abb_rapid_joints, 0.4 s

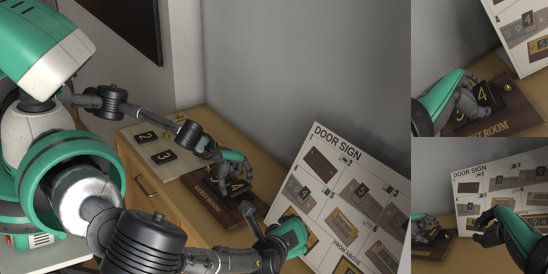R joints 13 108 -43 120 63 20 79, 454 -299 931, 26 76 -59, 97 -20 16, 13, tips 15 33 125, 24 61 125, 6 61 125, -10 40 66, -21 39 60. L joints 70 23 -80 105 26 -81 83, 507 -50 869, 7 -13 -99, -100 -1 -7, 44, tips 16 -7 125, 16 -86 125, 7 -45 62, -10 -42 56, -22 -42 51. Torso joints 241. Base. Camera -96 -971 1701, 41 75 -52, 86 -51 -4
T_ROB_R: MoveAbsJ [13.1,107.8,-43.1,119.9,63.1,20.1,78.7], vmax, fine, tool0;
T_ROB_R: g_MoveTo 13.3;
T_ROB_R: Set_thumb [15.1,32.6,124.9];
T_ROB_R: Set_index [23.5,60.9,125.4];
T_ROB_R: Set_middle [6.2,61.0,125.1];
T_ROB_R: Set_ring [-9.9,40.1,66.2];
T_ROB_R: Set_little [-21.4,39.0,59.8];
T_ROB_L: MoveAbsJ [69.7,22.6,-79.6,104.9,26.0,-81.0,83.0], vmax, fine, tool0;
T_ROB_L: g_MoveTo 43.9;
T_ROB_L: Set_thumb [16.1,-6.6,124.6];
T_ROB_L: Set_index [15.6,-86.1,125.5];
T_ROB_L: Set_middle [6.6,-45.1,62.4];
T_ROB_L: Set_ring [-9.7,-42.1,55.9];
T_ROB_L: Set_little [-22.2,-42.0,50.9];
Set_torso [241.2];
Set_base [0.0,0.0,0.0];

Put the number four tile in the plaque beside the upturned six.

T_ROB_R: MoveAbsJ [13.2,107.8,-43.2,120.0,63.2,20.0,78.5], vmax, fine, tool0;
T_ROB_R: g_MoveTo 13.1;
T_ROB_R: Set_thumb [15.3,32.7,124.9];
T_ROB_R: Set_index [23.6,61.1,125.5];
T_ROB_R: Set_middle [5.9,60.7,125.9];
T_ROB_R: Set_ring [-10.0,40.1,66.3];
T_ROB_R: Set_little [-21.5,39.2,59.8];
T_ROB_L: MoveAbsJ [68.9,19.1,-80.8,101.6,23.8,-81.3,84.1], vmax, fine, tool0;
T_ROB_L: g_MoveTo 28.9;
T_ROB_L: Set_thumb [17.0,-23.8,123.6];
T_ROB_L: Set_index [16.5,-68.1,124.3];
T_ROB_L: Set_middle [6.6,-45.2,62.3];
T_ROB_L: Set_ring [-9.8,-42.2,55.8];
T_ROB_L: Set_little [-21.9,-42.0,50.7];
Set_base [0.0,-0.1,0.0];
